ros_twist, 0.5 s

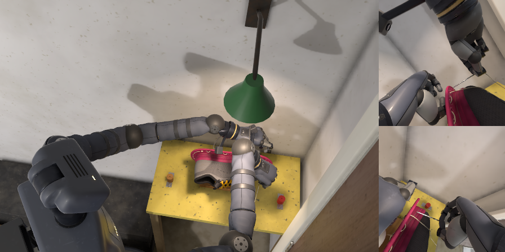R 662 -49 217, -4 10 -99, 69 -71 -10, 0, tips 17 40 107, 20 51 108, 7 44 69, -10 41 61, -22 40 56. L 733 32 217, 39 -39 -83, -65 53 -55, 5, tips 17 -32 106, 18 -62 108, 7 -43 74, -10 -40 66, -21 -39 59. Base. Camera 119 -448 1487, 28 47 -83, 87 -50 1

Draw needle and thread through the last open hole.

right_twist: {linear: {x: 0.015, y: 0.017, z: 0.001}, angular: {x: -0.02, y: 0.04, z: -0.08}}
right_gripper: {position: 0.000}
right_thumb: {thumb_x: 0.000, thumb_y: 0.000, thumb_z: 0.000}
right_index: {index_x: 0.000, index_y: 0.000, index_z: 0.000}
right_middle: {middle_x: 0.000, middle_y: 0.000, middle_z: 0.000}
right_ring: {ring_x: 0.000, ring_y: 0.000, ring_z: 0.000}
right_little: {little_x: 0.000, little_y: 0.000, little_z: 0.000}
left_twist: {linear: {x: 0.000, y: 0.000, z: 0.000}, angular: {x: 0.00, y: 0.00, z: 0.00}}
left_gripper: {position: 0.005}
left_thumb: {thumb_x: 0.000, thumb_y: 0.000, thumb_z: 0.000}
left_index: {index_x: 0.000, index_y: 0.000, index_z: 0.000}
left_middle: {middle_x: 0.000, middle_y: 0.000, middle_z: 0.000}
left_ring: {ring_x: 0.000, ring_y: 0.000, ring_z: 0.000}
left_little: {little_x: 0.000, little_y: 0.000, little_z: 0.000}
cmd_vel: {linear: {x: 0.000, y: 0.000}, angular: {z: 0.000}}
